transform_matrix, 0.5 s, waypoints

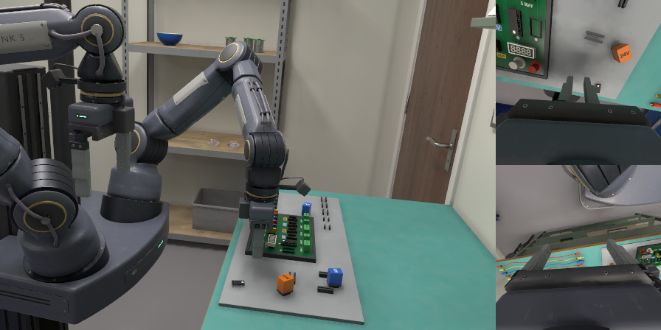R 219 -261 282, 0 0 -100, 0 100 0, 110. L 432 -13 65, 0 0 -100, 25 -97 0, 21. Base. Camera 571 -862 526, -19 93 -30, 97 22 7
right matrix: -1.000 0.000 -0.002 0.219 0.000 1.000 0.000 -0.261 0.002 0.000 -1.000 0.282; gripper: 0.110
left matrix: 0.969 0.249 0.003 0.432 0.249 -0.969 0.004 -0.013 0.004 -0.003 -1.000 0.065; gripper: 0.021
base: 0.000 0.000 0.000

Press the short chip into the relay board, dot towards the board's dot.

right matrix: -1.000 0.000 0.000 0.219 0.000 1.000 -0.001 -0.262 0.000 -0.001 -1.000 0.282
left matrix: 0.949 0.316 0.002 0.407 0.316 -0.949 -0.002 -0.074 0.001 0.003 -1.000 0.042
